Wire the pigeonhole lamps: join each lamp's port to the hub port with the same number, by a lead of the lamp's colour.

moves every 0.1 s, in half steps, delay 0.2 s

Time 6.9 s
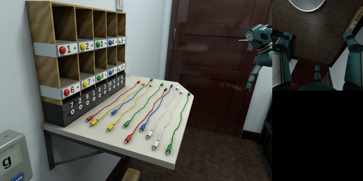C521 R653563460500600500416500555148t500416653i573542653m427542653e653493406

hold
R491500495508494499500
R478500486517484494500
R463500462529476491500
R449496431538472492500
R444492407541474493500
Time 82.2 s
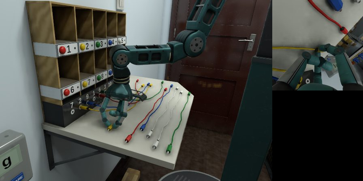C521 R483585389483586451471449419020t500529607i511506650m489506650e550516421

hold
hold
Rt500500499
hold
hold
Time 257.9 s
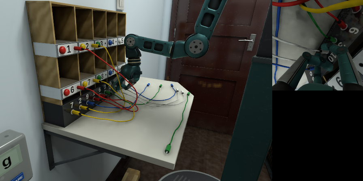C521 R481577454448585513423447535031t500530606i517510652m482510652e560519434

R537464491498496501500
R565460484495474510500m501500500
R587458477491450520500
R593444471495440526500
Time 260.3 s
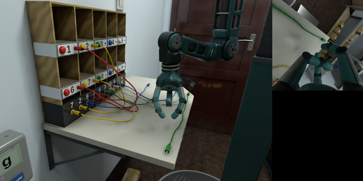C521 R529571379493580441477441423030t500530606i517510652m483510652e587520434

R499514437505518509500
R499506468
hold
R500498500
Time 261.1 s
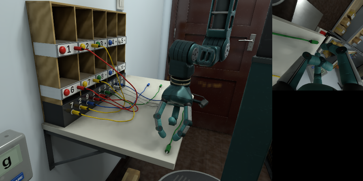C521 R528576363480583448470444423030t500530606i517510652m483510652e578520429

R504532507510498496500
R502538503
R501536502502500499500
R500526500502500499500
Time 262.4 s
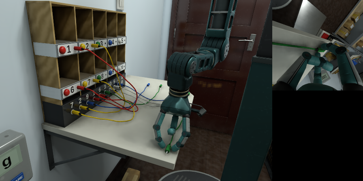C521 R529585363482586452470449420030t500530606i517510653m483510653e576520427

Ri491495499m508495499
Ri478487487m522487487
Ri478487486m522487486
Ri479488485m521488485
Ri479488485m521488485
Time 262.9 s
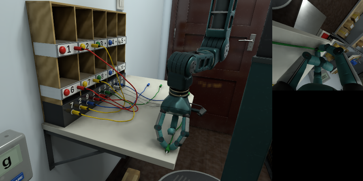C521 R529585363482586452470449420020t500530606i511506651m489506651e576520427

hold
hold
hold
hold
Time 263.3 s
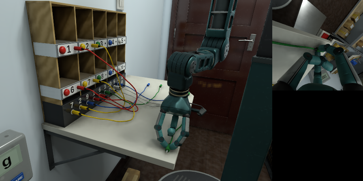C521 R529585363482586452470449420020t500530606i510506651m490506651e576520427

hold
R500494500
R500478500
R500458504496498498500
R503434524480488491500
R506414544462478488500
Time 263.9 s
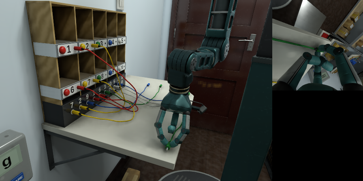C521 R529582363482586452470449420019t500530606i510506651m490506651e576520427

R508402559456474494500
R508398563457474503500
R501402570462480514500
R490408576467486523500
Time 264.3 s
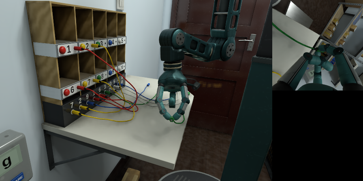C521 R530562373496571430478431431019t500530606i510506651m490506651e584520433

R478420584478498530500
R467432591488508533500
R460448600498520532500
R460460607504530526500
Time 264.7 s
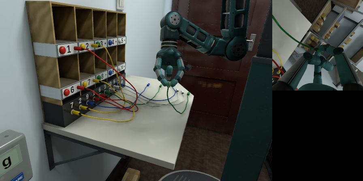C521 R527543390490554416496416446019t500530606i510506651m490506651e594519430

R464470609509540518500
R468480613512548512500
R478494617508558502500
R488506618502564496500
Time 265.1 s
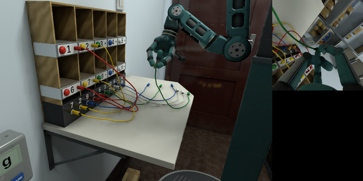C521 R518534413461553425497418444019t500530606i510506651m490506651e594519422

R494520616498570489500
R497532610492574484500
R495546606487574480500
R489554601486570478500
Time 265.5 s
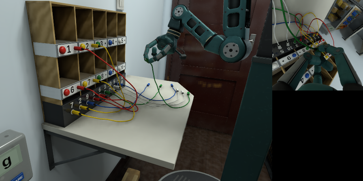C521 R515537439433556451467419452019t500530606i510506651m490506651e590519417

R480562597485568476500
R470568593484564474500
R462574587488560472500
R455578579492556467500
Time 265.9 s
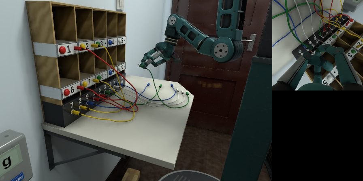C521 R511549461426564482437423486019t500530606i510506651m490506651e585520420

R450576568497552464500
R448572560501548464500
R453558545505538469500
R464540529504528476500
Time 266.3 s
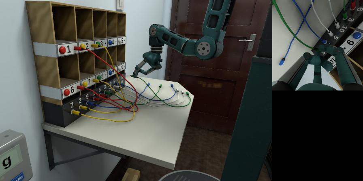C521 R502567478441580506422441520019t500530606i510506651m490506651e573520433

R482520513503516486500
R497506502
R502500499
hold
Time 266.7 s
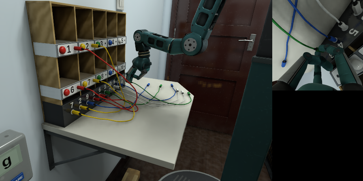C521 R496574484456588518418452532019t500530606i510506651m490506651e561518441

hold
R487508506
R478516511
R478512511
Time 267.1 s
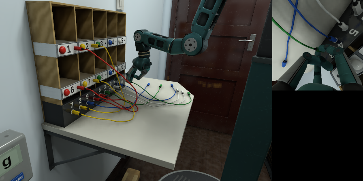C521 R496575484455588518418452532019t500530606i510506651m490506651e561518441

R484502508
R484496505
R486494504
R489494505500500500500
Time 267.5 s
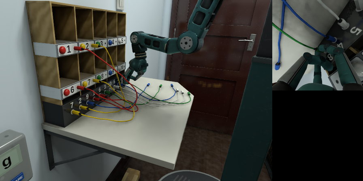C521 R491577486455588517418452532019t500530606i510506651m490506651e557517443

hold
hold
hold
R490496504
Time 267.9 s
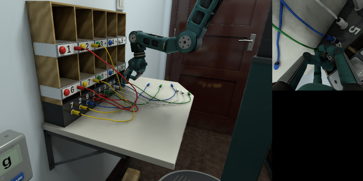C521 R491576486456588517418453533019t500530606i510506651m490506651e555516444

R487496506
R487496506
R484494505
hold
R485496507
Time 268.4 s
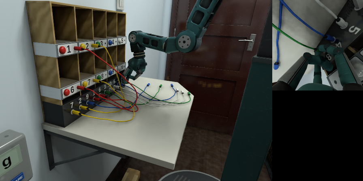C521 R490576486457589517418454533019t500530606i510506651m490506651e555516445

R485498507
hold
R485496507
hold
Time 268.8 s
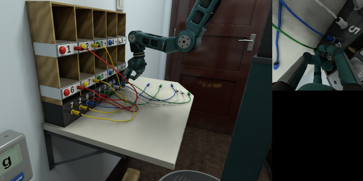C521 R490576487457589517418454533019t500530606i510506651m490506651e554516445

hold
R484494508
R482492509
R481492507
R478494506
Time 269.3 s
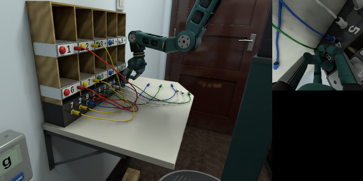C521 R490576487457589517418454533019t500530606i510506651m490506651e554516445

R478498506
R479498508
R484498508
R483496510
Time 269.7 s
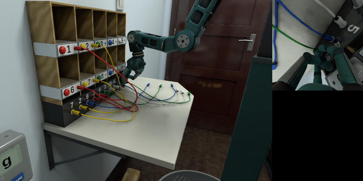C521 R489576487457589517418454533019t500530606i510506651m490506651e553515446

R481496511
R481494511
R482494509
R484494508
